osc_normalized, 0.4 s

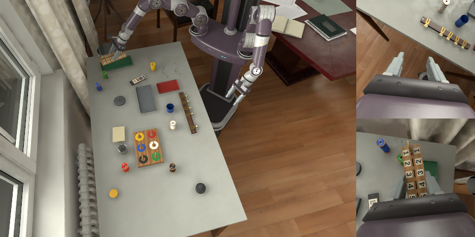R 526 -590 132, 54 -31 -78, -38 -92 11, 49. L 418 286 179, 54 -20 -82, -35 -94 0, 60. Base. Camera 1318 541 1373, -43 -31 -85, -58 81 0

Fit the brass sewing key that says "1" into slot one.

[-0.160, -0.113, -0.192, 0.155, -0.012, -0.310, 0.16, -0.002, 0.000, 0.001, 0.000, 0.000, 0.000, -0.27, 0.000, 0.000, 0.000]
